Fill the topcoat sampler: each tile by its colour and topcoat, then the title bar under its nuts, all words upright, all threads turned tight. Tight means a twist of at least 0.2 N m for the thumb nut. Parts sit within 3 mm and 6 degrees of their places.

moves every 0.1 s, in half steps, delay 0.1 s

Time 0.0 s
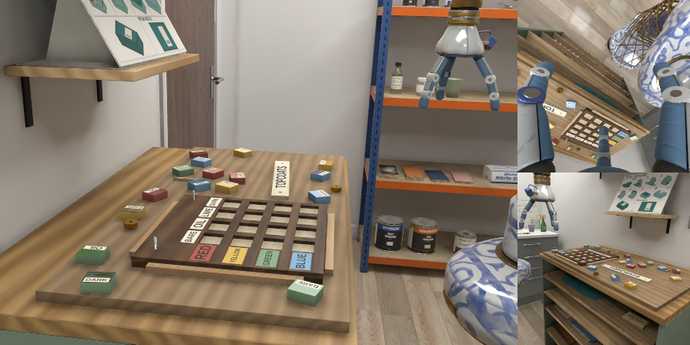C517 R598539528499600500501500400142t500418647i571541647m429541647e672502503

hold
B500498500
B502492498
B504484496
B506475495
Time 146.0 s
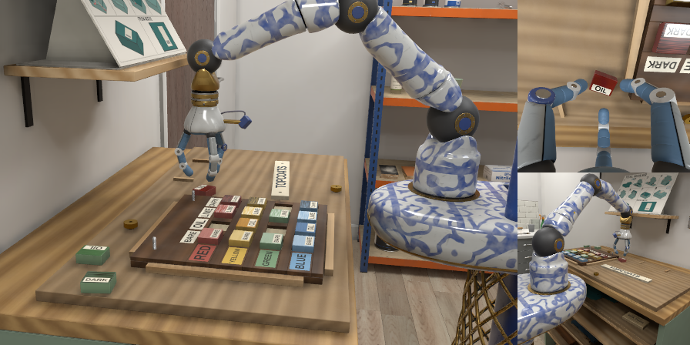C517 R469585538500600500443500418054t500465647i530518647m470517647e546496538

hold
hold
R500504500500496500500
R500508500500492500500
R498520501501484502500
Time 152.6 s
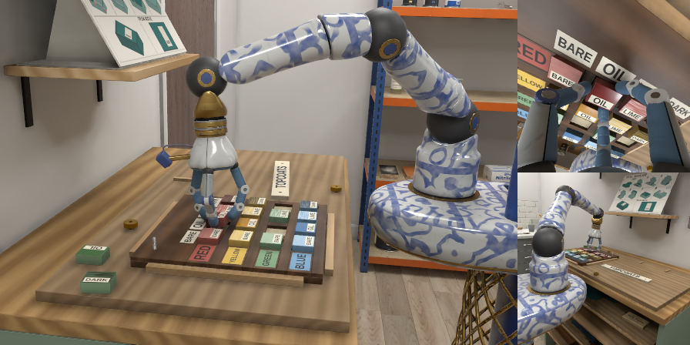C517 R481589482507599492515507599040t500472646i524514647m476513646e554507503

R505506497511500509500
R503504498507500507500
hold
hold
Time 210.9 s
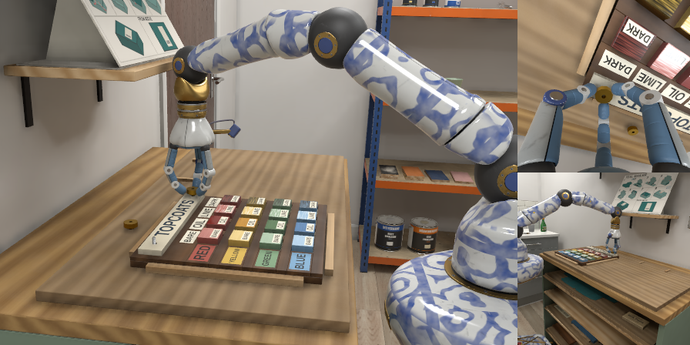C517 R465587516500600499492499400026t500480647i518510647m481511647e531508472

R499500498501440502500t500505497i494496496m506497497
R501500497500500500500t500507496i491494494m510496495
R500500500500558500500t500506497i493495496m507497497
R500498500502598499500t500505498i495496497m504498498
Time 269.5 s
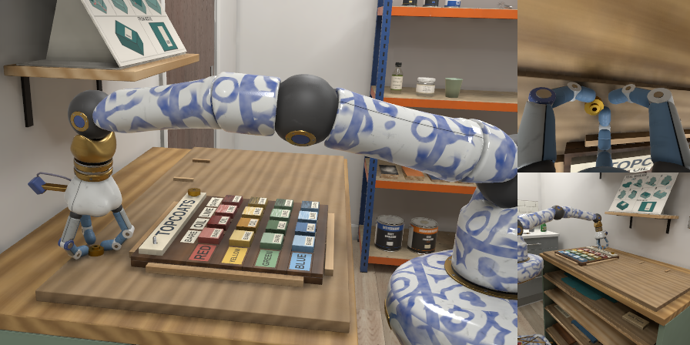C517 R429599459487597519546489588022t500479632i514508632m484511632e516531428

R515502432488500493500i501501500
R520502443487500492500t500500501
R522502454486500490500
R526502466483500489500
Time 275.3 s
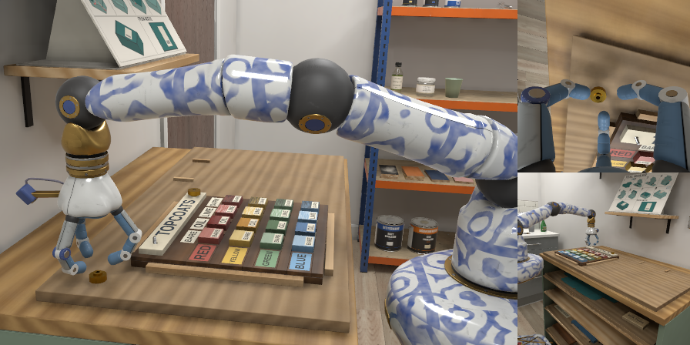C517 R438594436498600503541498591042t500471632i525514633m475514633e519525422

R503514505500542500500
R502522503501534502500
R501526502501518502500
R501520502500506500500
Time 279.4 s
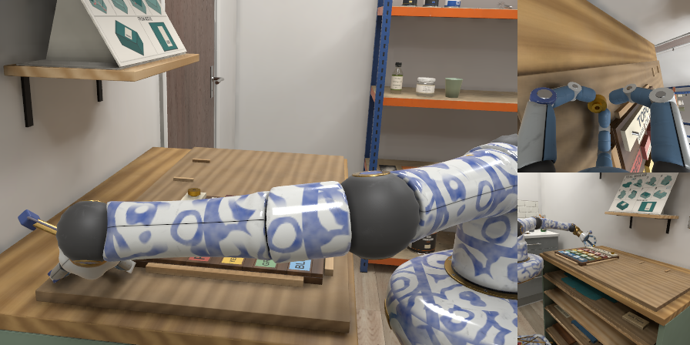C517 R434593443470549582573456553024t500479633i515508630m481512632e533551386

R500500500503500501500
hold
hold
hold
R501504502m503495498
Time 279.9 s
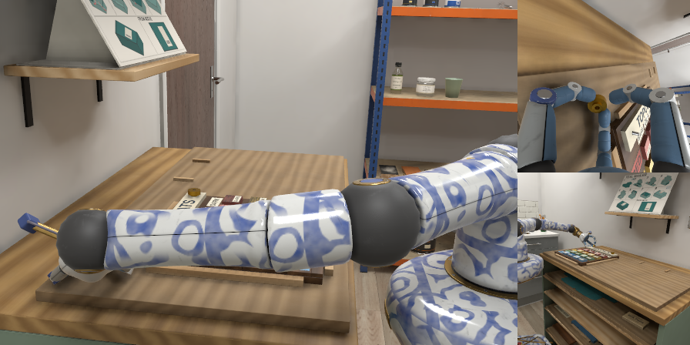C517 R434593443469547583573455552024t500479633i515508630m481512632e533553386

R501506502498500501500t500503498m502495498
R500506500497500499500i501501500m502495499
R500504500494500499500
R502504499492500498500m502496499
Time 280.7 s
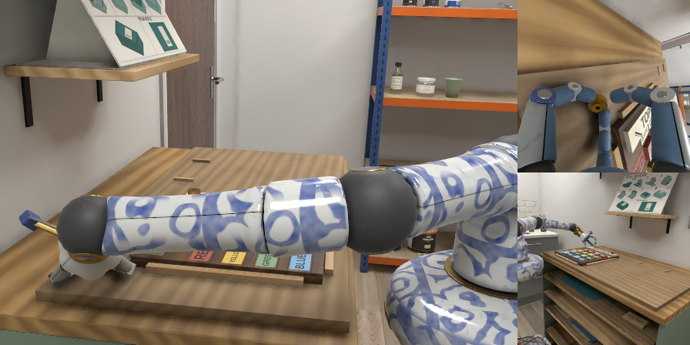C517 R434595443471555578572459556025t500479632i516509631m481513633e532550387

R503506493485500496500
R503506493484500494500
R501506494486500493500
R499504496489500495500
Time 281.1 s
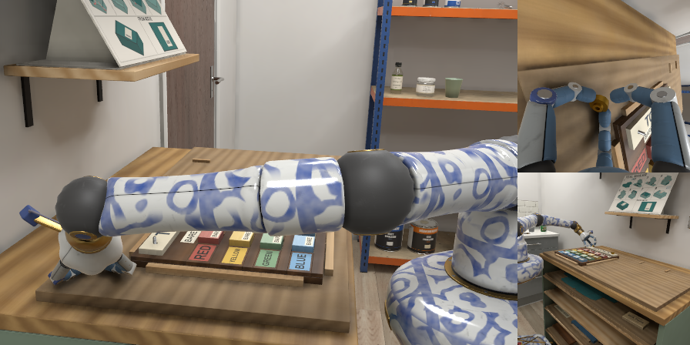C517 R435595442474564572571462560025t500479632i516509631m481513633e531545388

R501504494491498497500
hold
hold
hold
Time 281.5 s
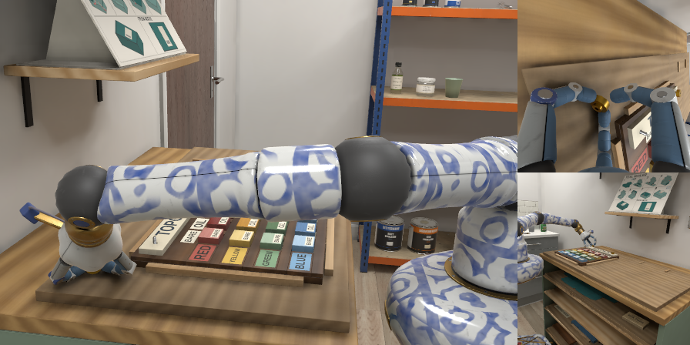C517 R435596442474568568570464562025t500480632i516509631m481512633e531542390

R499504498489500495500
R501504497477500491500
R501502497475500490500
R501502494477500491500
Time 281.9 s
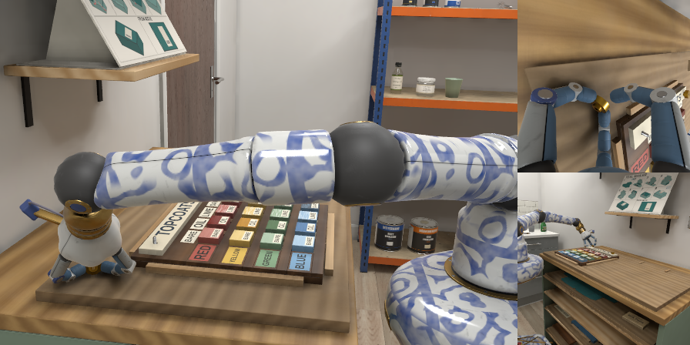C517 R435596441477576561568468565025t500480632i516509631m481512633e529539393

R501502494480500492500
R502502496481500493500
R502502496481500493500
R501502494481500493500
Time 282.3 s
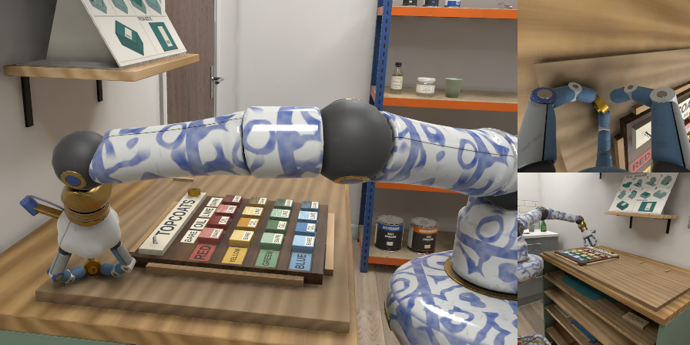C517 R435597440482585549567474570025t500480632i516509631m481512633e527534398

R501502494484500494500
R501502494485500496500
R502502496488500496500
R501502497491500497500
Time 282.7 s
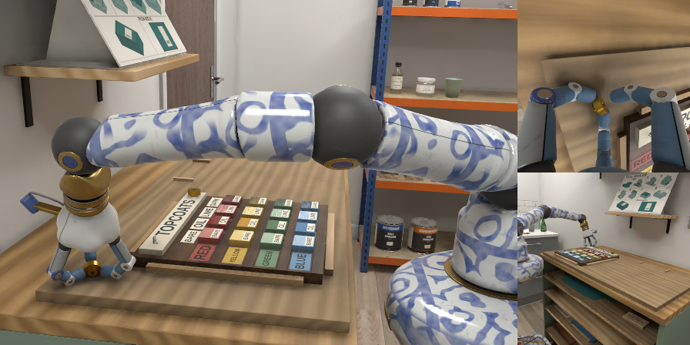C517 R436598439486591539566479572025t500480632i516509631m481512633e525531403

hold
hold
hold
R502502499497500499500
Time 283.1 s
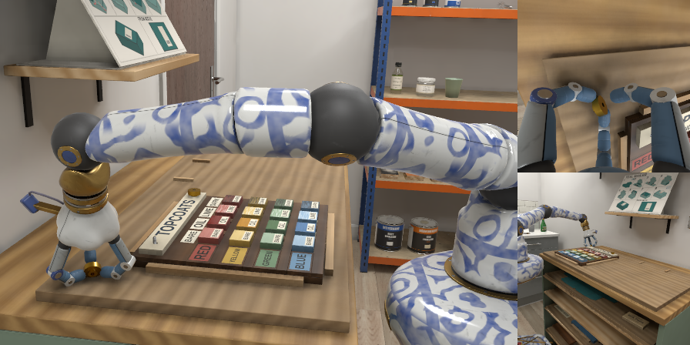C517 R436598438487592536566481573025t500480632i516509631m481512633e524530405

R502502496494500499500
R502502496493500497500
R502502496493500497500
R502504496493500497500
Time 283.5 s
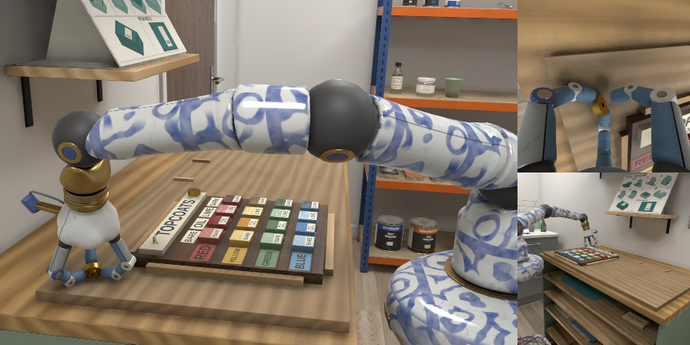C517 R436598438488594533565482574025t500480632i516509631m482512632e524530406

Rt500501500m502497498
R501502497497500499500t500501500m500499500
Rt500499500m499500500
Rt500498500i501501500m498500500
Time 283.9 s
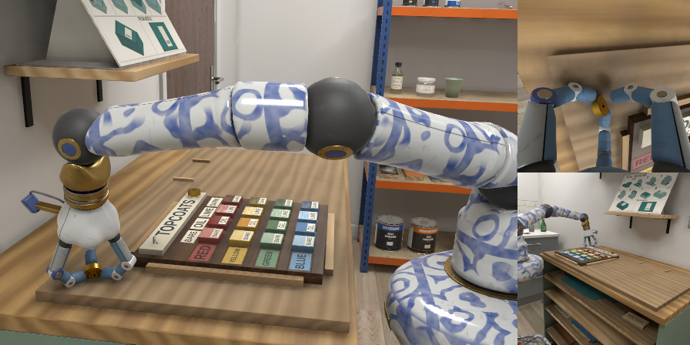C517 R436598437489595530565484574025t500480632i516509631m482512632e523529407

Rt500497500i502501500m498500500
Rt500497500i503502500m497501500
Rt500493501i506504501m494502501
Rt500492502i506504501m493502501
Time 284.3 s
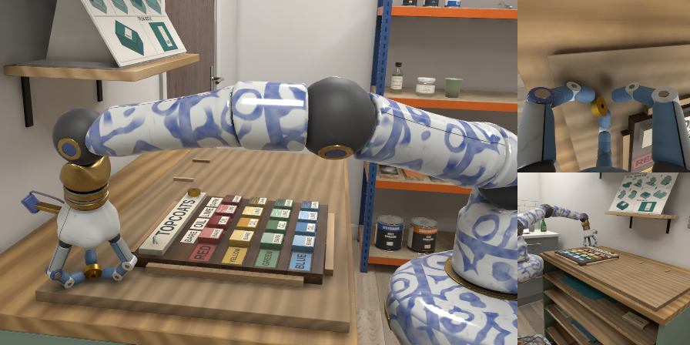C517 R436599437489595530565484574029t500478631i518510631m480513632e523529407

Rt500492502m493502501
Rt500494502m493502501
Rt500495502
Rt500495502
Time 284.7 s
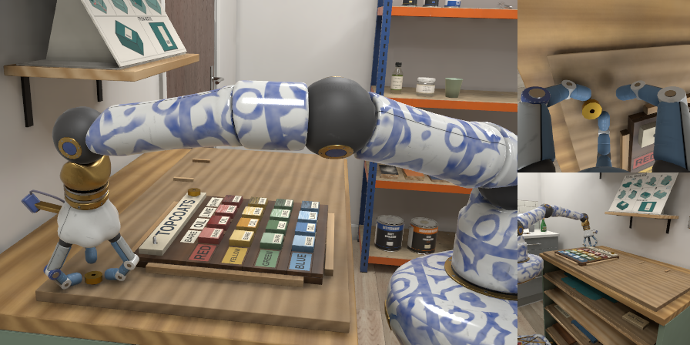C517 R436598437489595530565484574040t500472631i524514632m475515632e523529407

hold
Rt500496502
Rt500497503m497500502
Rt500498502m499500501
Rt500501501i498499499m501500500
R500500500t500502500m502499499
R500492500
R499474503t500500501i501501501m501499501
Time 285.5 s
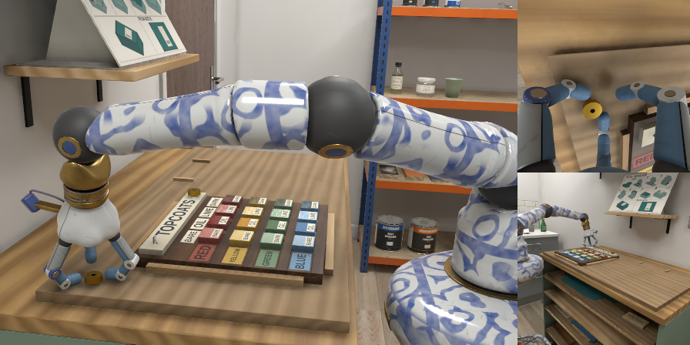C517 R436598437489595530565484574039t500473632i522513632m475515632e523529407

R499456503497500499500i502501501
R498450504491500497500
R498454504484500494500
R497470509477500491500
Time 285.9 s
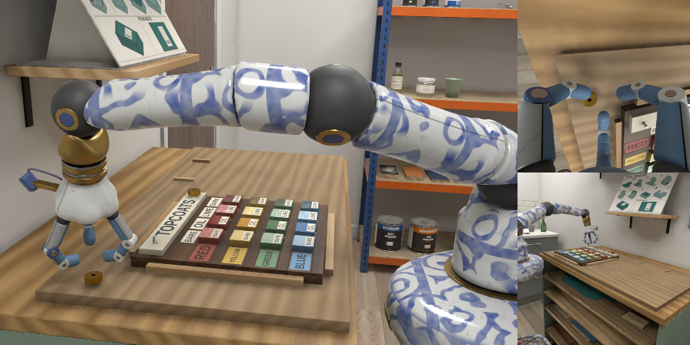C517 R436589437490596526565486575040t500472633i524514632m475514633e523525410

R497484509472500490500
R497494509472500490500
R497498509476500492500
R497498507484500494500
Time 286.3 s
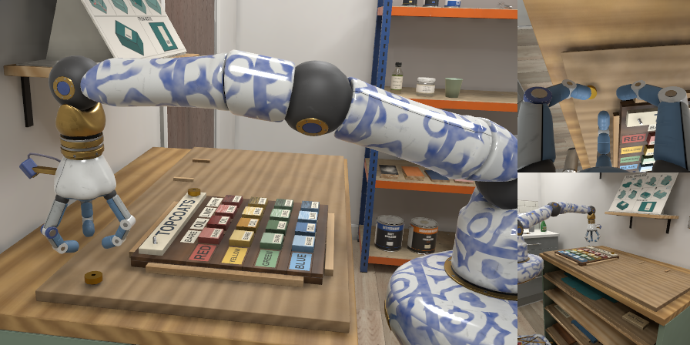C517 R436586438497600507564496577040t500472633i524514633m475514633e519526423

R499500503491500497500
hold
hold
hold
R501490502
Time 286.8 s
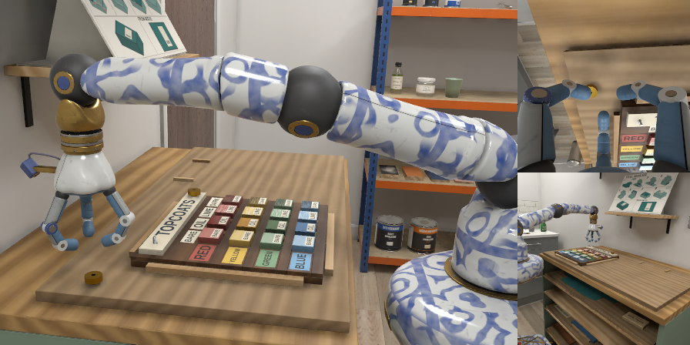C517 R436586439499600501564499577040t500472633i524514633m475514633e517528429

R501480502
R500476500
R500478500
R501486502
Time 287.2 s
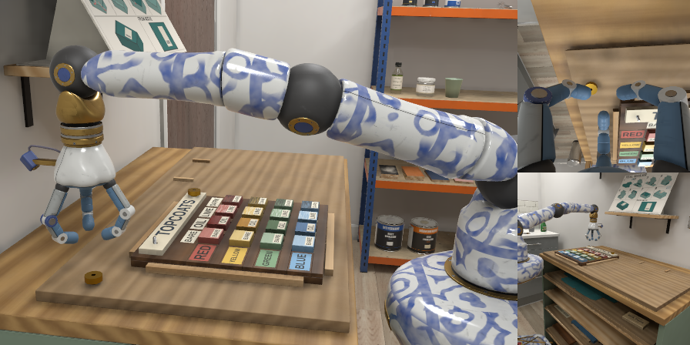C517 R436583439499600501564500577040t500472633i524514633m475514633e517527430

hold
hold
hold
Rt500498502i502501502m499501502
Rt500490508i512507510m489506510
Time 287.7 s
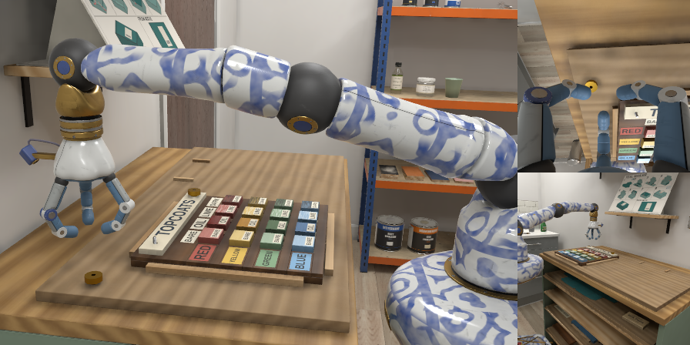C517 R436581439499600501564500577040t500472633i524514633m475514633e517527431

Rt500471514i529517515m472516515
Rt500453512i539522512m462522512
Ri535520505m465520505
Rt500474500m479512499
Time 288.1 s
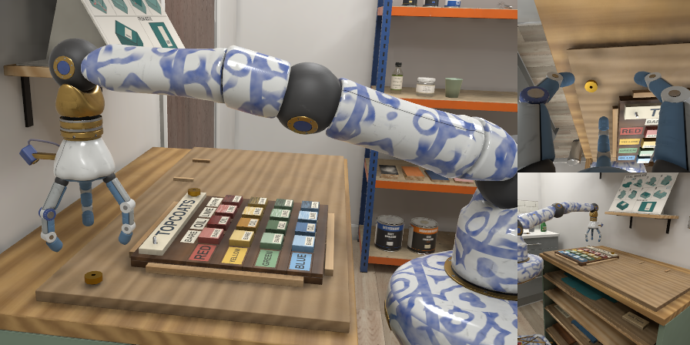C517 R436581439499600501564500577112t500436649i555532648m445532649e517527431

Rt500489498m490506498
Ri503502499
hold
R501500497500498500500t500508500i496498500m504498500
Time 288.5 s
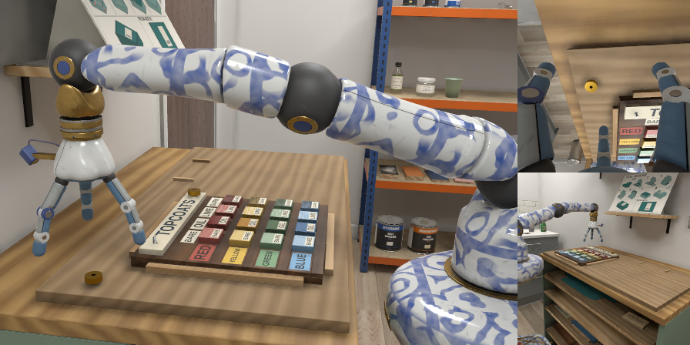C517 R436581439499600501564500577142t500419647i570540647m430541647e517527431

R502500492500492500500t500514500i491495500m510494500
R507502481500482500500t500512500i490494500
R512510471499472498500t500508499i491495499m508495499
R513514470497470499500t500505499i491495499m509495499
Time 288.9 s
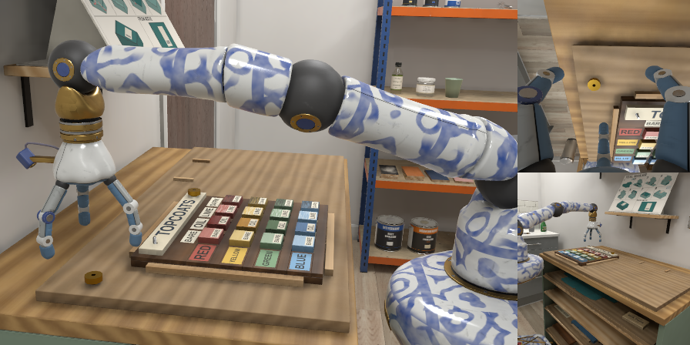C517 R437582436500600501556499583123t500432647i561535647m439535647e517526429

R510514479497478499500t500504500i491495500m509495500
R507508488500488500500t500505500i490494500m510494500
Rt500506500i489494500m510494500
R499500498t500507500i490494500m510494500
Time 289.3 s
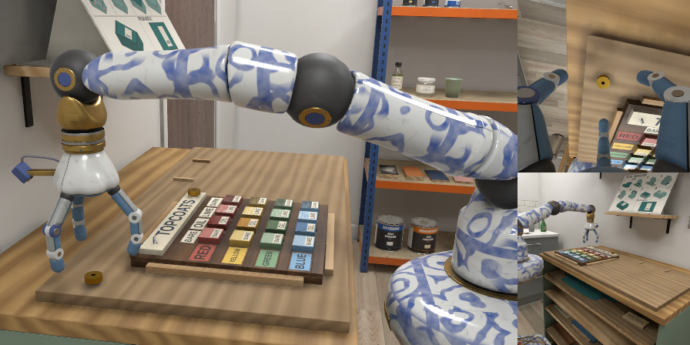C517 R438584432500600500544500590103t500438647i550529647m449529647e519523424

Rt500508500i490494500m510494500
Rt500508500i490494500m510494500
Rt500508500i490494500m510494500
Rt500508500i490494500m511494500
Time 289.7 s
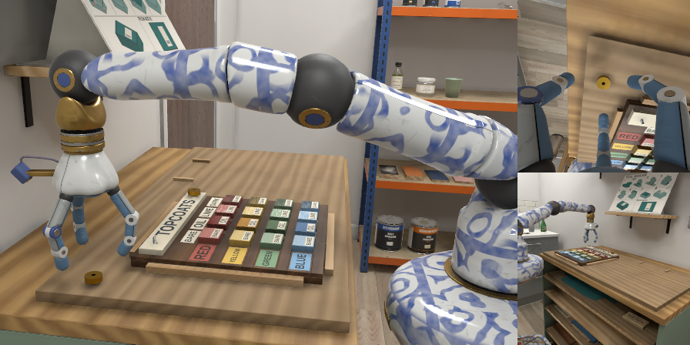C517 R438584432500600500544500590079t500447647i538522647m461522647e519523424

Rt500509500i490494500m511494500
Rt500512500i489494500m511494500
Rt500512500i495498500m505497500
Rt500512500i495497500m505497500
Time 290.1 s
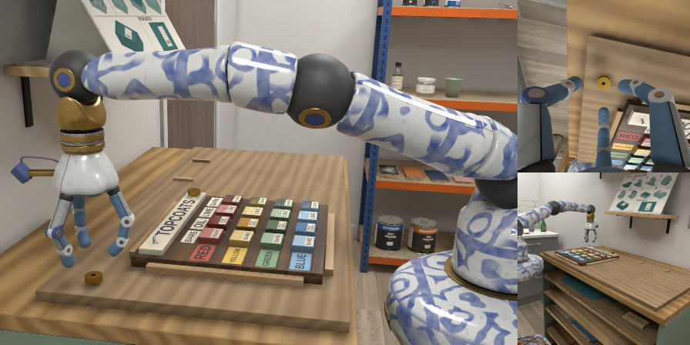C517 R438584432500600500544500590053t500459647i527515647m473515647e519523424

Rt500512500
Rt500502499i495497498m506497498
R500504500t500501500i499499500m501500500
R502516499t500501500i499500500m501500500
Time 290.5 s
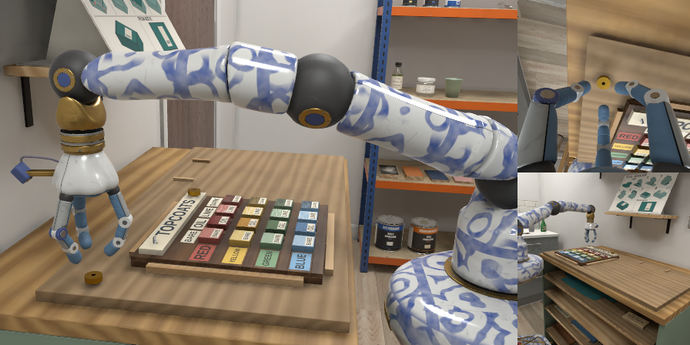C517 R438584432500600500544500590039t500469646i523513646m478513646e519523424

R502530499t500506499i496498499m503498499
R503540501499500498500t500501500i501500500m499500500
R501542502t500501500i499500500m500499500
R501534502t500501501i503501501m497501501e498514487
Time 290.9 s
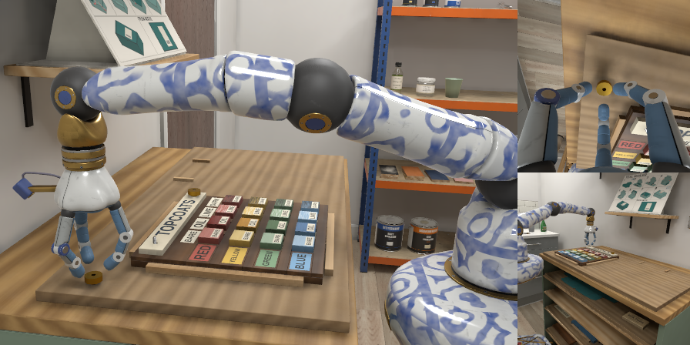C517 R439591432501600500544500590036t500472646i521512646m479512646e519525423

R500520500
R499510498
R500504500
hold
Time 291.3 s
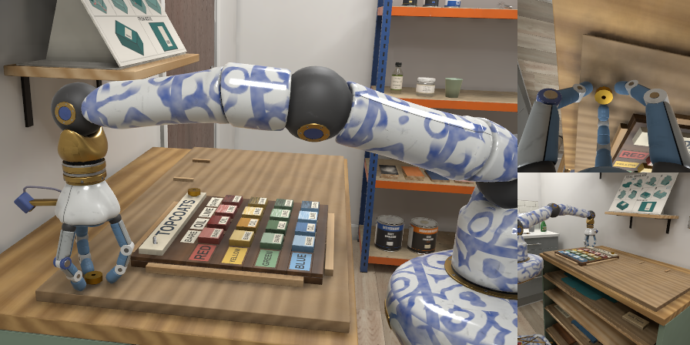C517 R438596432501600500544500590037t500473647i523513646m477513647e518527421

hold
Rt500505500i496498500m505498500
hold
Rt500506500i495498500m505498500
Rt500506500i495498500m505497500
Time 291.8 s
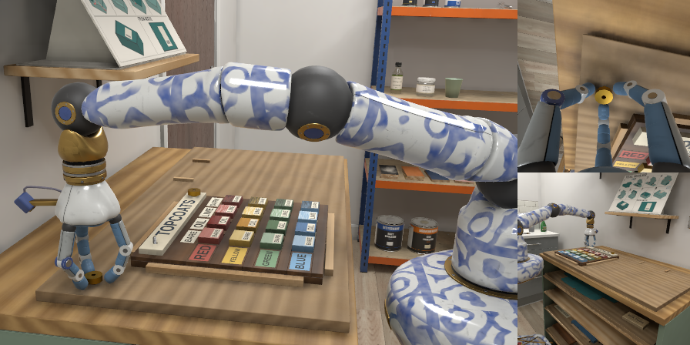C517 R439596432501600500544500590030t500478647i521512647m480512647e518527421

Rt500505500i496498500m504497500
Rt500506500i496497500m505497500
Rt500502499i499499499m502499499
Rt500505498i494497497m506496497
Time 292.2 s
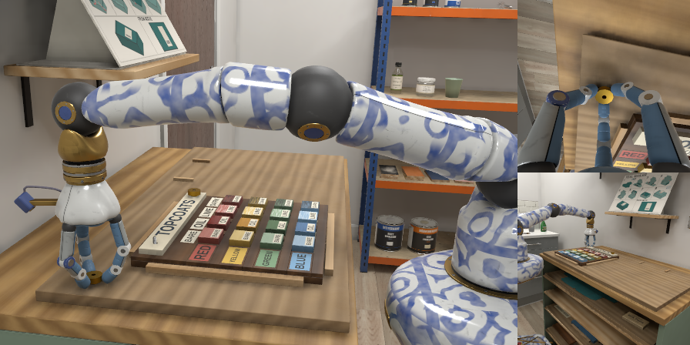C517 R439595432501600500544500590023t500482648i518510647m483510648e518527421

Rt500505497i493496496
hold
Ri495497498
Rm506496497
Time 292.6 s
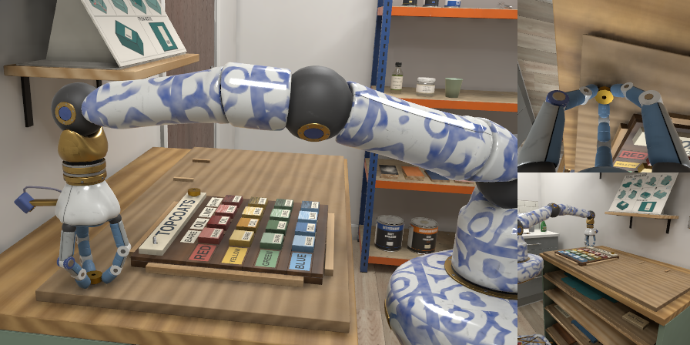C517 R439596432501600500544500590022t500482647i517510646m483510647e518527421

hold
R500494500
R500486500
R501468502500498500500
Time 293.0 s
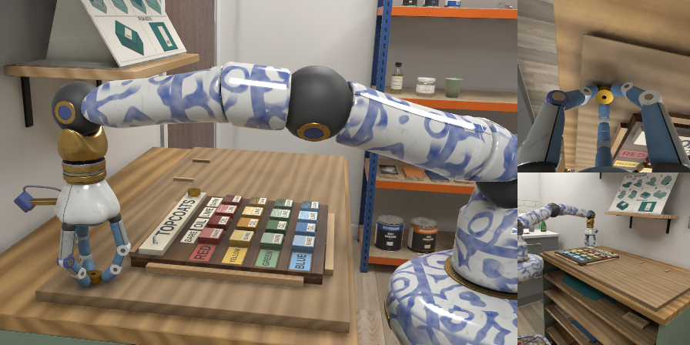C517 R438595432501600500544500590022t500482647i517510646m484510647e518527421

R501446502500494500500
R504442502498480501500
R507456507498458501500
R511474512500436500500
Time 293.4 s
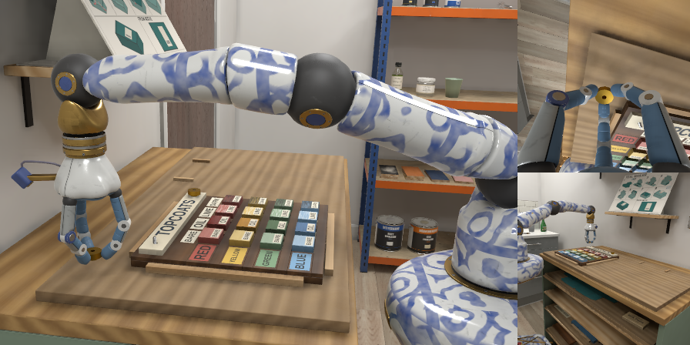C517 R439585432500600499534501594022t500482647i517510646m484510647e519523423

R513488516500416500500
R514498517498404501500
R514500517498402501500
R515500516498400501500
